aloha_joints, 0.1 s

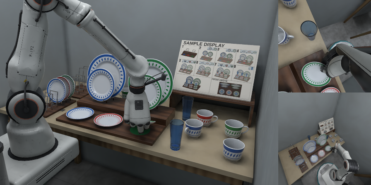R joints 42 8 126 -8 50 91, 437 -260 842, 57 32 -76, -64 -40 -65, 0, tips 23 59 176, 34 77 177, 11 76 177, -14 62 80, -31 60 72. Torso joints 454. Base. Camera -469 -672 1367, 85 40 -35, 43 -90 1
[0.725, 0.146, 2.205, -0.148, 0.880, 1.584, 0.00, 0.023, 0.059, 0.176, 0.034, 0.077, 0.177, 0.011, 0.076, 0.177, -0.014, 0.062, 0.080, -0.031, 0.060, 0.072, 0.454, 0.000, 0.000, 0.000]

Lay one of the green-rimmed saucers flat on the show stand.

[0.727, 0.169, 2.235, -0.111, 0.788, 1.570, 0.00, 0.025, 0.094, 0.160, 0.031, 0.063, 0.171, 0.007, 0.058, 0.167, -0.014, 0.062, 0.079, -0.031, 0.060, 0.072, 0.455, 0.000, 0.000, 0.000]
